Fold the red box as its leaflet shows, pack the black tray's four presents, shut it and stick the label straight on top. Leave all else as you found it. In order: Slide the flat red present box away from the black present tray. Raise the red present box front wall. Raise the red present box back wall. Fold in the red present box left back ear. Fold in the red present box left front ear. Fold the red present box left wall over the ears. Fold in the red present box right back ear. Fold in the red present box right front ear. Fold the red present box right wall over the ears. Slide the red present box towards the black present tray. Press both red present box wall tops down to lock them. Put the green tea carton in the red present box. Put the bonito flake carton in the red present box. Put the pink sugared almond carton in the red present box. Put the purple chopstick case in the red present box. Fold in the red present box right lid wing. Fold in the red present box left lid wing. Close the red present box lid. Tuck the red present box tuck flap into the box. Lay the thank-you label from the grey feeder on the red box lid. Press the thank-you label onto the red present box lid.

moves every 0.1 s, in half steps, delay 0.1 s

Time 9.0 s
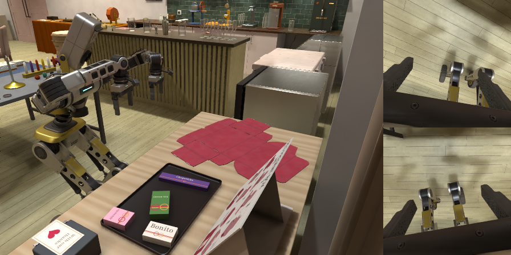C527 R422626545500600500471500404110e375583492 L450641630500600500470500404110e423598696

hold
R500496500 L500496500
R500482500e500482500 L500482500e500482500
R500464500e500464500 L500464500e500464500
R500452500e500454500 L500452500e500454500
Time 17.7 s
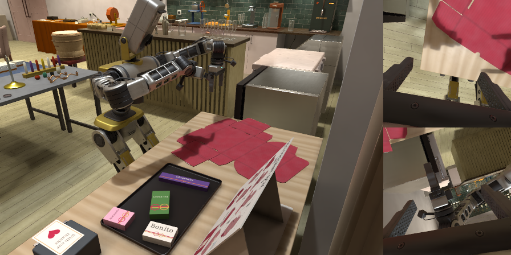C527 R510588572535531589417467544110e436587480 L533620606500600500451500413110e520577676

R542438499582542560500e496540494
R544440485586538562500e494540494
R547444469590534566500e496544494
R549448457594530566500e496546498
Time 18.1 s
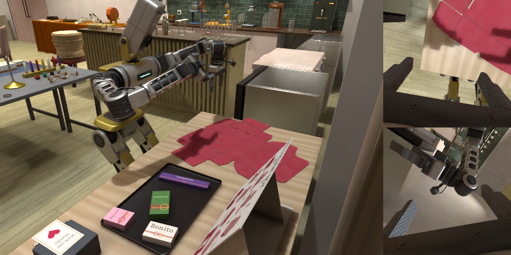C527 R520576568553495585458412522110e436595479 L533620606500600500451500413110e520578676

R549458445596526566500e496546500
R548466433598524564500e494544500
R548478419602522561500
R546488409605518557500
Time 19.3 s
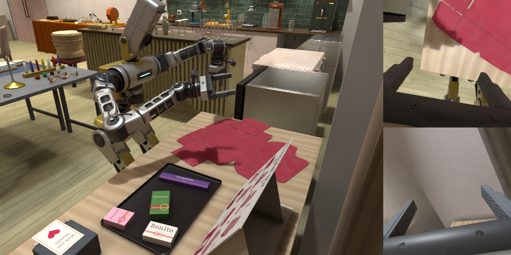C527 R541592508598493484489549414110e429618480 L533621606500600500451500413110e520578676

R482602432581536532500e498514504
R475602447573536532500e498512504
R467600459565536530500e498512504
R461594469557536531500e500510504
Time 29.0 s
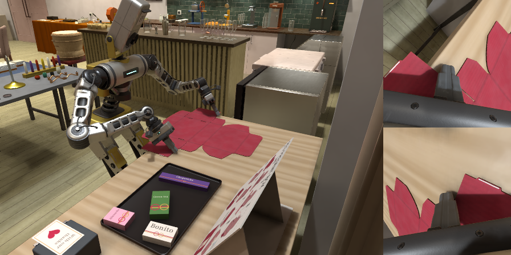C527 R483666517561576478421561494000e389631490 L540665618550576460495456411000e471648694

hold
hold
R506482496500500500500 L506482496
R512464492504500502510 L506464496498502502510
R516460492528498509500 L472458515482508506508
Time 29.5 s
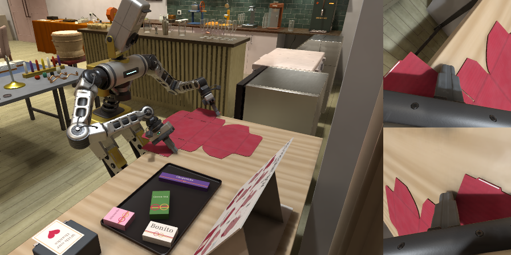C527 R484662516560577479421561495002e390630490 L541662618549577459495455411000e473647694

R512470492552498519517 L431468538466516511511
R510470492565498522500 L407470550458520515500e390494571
R510468494569498522510 L405468550458520515505e377506547
R510468496569498522500 L405472550458520515500e374516521
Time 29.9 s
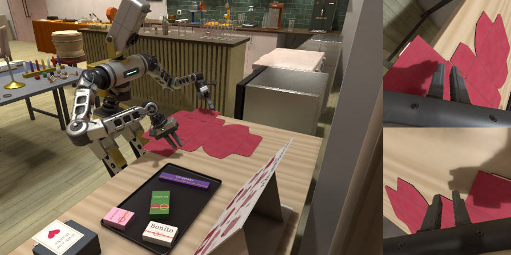C527 R486656515548587516412545517029e393625488 L524655627536566434490432427016e453646706

R510466498569498522508 L403478550456522515505e374520501
R510466498567500524500 L399494547456522515500e376522483
R512470498565506526504 L397510541456522515506
R512480502559518533500 L395520539456522517500
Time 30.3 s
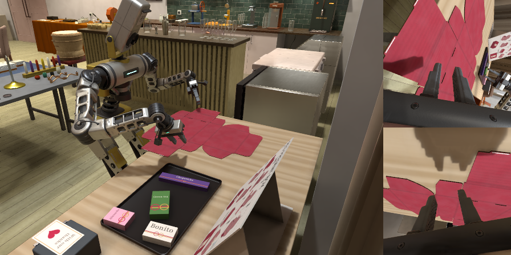C527 R488649514535578552407520532041e401625489 L506652636520548415489414450027e427650704

R514490506551528539504 L397522537456522517505
R514496508547532543500 L397528523456522515500
R514496506547534543504 L400536507456522515504
R516496504545534543500 L416538484460520515500
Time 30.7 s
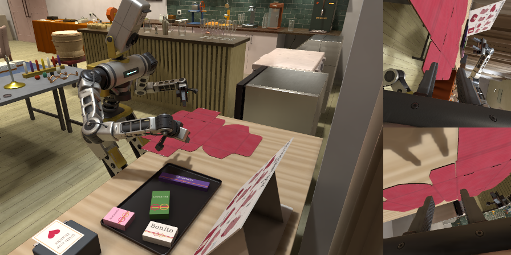C527 R492647515527560575419473551049e408626492 L481659641500516401495401484036e409650696

R516496504545532543503 L437536472468516513500
R518494506545532543500 L465522477480510509500
R518494504545532541503
R516494504541528537500 L498502498500502500500
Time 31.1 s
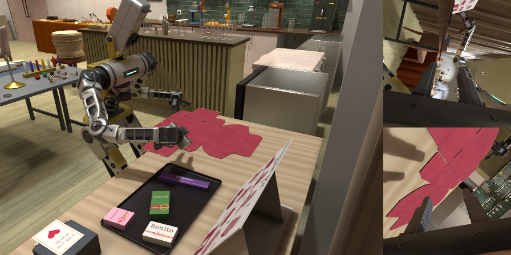C527 R495645516530542586447433552055e412628495 L473663637492499400500400501036e406652691

R514496502535524531500
R510498502525518523500
R508498500516514518500
R504498500510508510500
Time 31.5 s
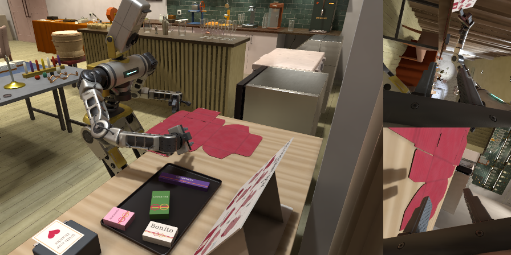C527 R497645516535532588466416543055e412630496 L473663637492500400500400500036e406652691

hold
hold
L502516486
L501530470500500500496
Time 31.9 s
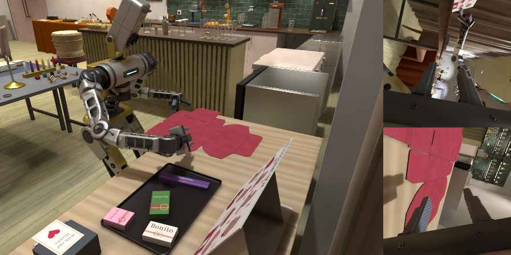C527 R498644516536530588470414541055e412630496 L473664637492500400500400500036e406653691

R498502502 L509522448
L514508436500500500489
L514500440
L509500456500500500479
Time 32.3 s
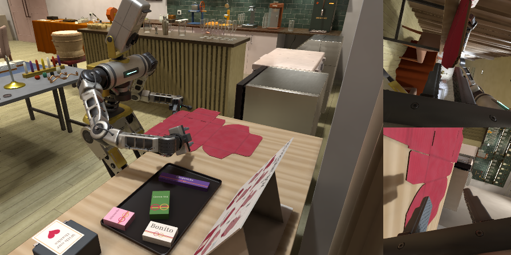C527 R498645516536530588470414541055e412631496 L475667624492500400500400500020e409657686

L503500478
R498500500 L500498492502500504500
R498500502 L500488498515500522500
L502476500525500543500
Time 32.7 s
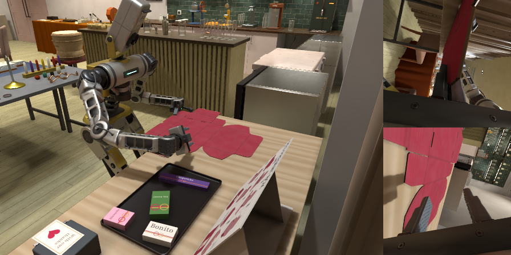C527 R497645517536530588470414541055e411631496 L476666621492503400506400497003e409657686

L506468498533500557500
R498500500 L510466496538500563500e545480557
L514468492540500567500e567482556
L518470490540500569500
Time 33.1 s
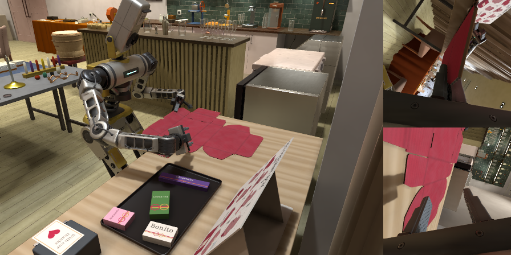C527 R497645517536530588470414541055e411631496 L478659620486523404547416473003e418653698

R500500502 L522476489536500565500
L522484489533500557500
R498500500 L520496489527500547500
L518508490523500539500
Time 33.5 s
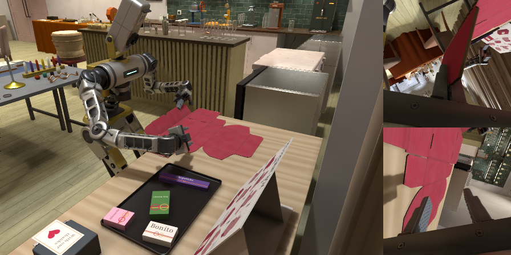C527 R497645517536530588470414541055e411631496 L482655618474536411574448457003e437649706

R500500500e496494494 L516518492519498530500
R500500502e496494494 L514524494513498520500
L510524496
L506522498
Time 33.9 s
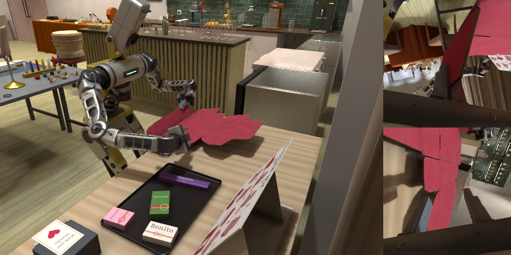C527 R496644517536530588470414541055e410630495 L484657617469539413580462454003e444648706

R500502500 L502518498502500502500
hold
hold
hold
